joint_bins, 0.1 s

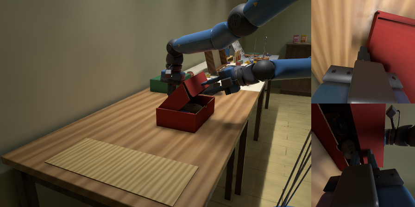R joints -45 -11 102 -59 -50 -22, 489 -14 138, 92 -1 -38, 38 -1 92, 26. L joints -23 47 31 -2 -74 -67, 647 -13 72, 9 0 -100, -100 0 -9, 0. Torso joints 712. Base. Camera 204 945 396, 45 -83 -31, -88 -47 -2

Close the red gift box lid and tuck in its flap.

129 128 131 137 124 120 70 128 128 129 128 128 128 0 128 128 128 128
